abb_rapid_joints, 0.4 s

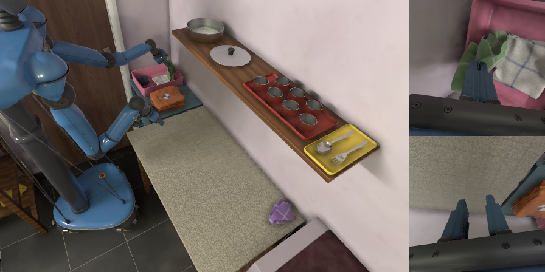R joints 1 0 136 6 -107 -18, 476 -198 200, 49 9 -87, -33 94 -9, 30. L joints 14 50 45 8 -62 75, 810 364 156, 56 1 -83, -83 -1 -56, 3. Torso joints 687. Base. Camera 128 -1080 1147, 40 53 -75, 84 -54 7
T_ROB_R: MoveAbsJ [0.6,0.5,136.0,5.7,-106.8,-17.9], vmax, fine, tool0;
T_ROB_R: g_MoveTo 30.0;
T_ROB_L: MoveAbsJ [13.6,50.2,45.5,8.0,-62.4,75.4], vmax, fine, tool0;
T_ROB_L: g_MoveTo 2.8;
Set_torso [686.8];
Set_base [0.0,0.0,0.0];

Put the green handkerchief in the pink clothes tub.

T_ROB_L: MoveAbsJ [14.1,44.1,55.1,8.1,-65.0,75.2], vmax, fine, tool0;
T_ROB_L: g_MoveTo 0.0;
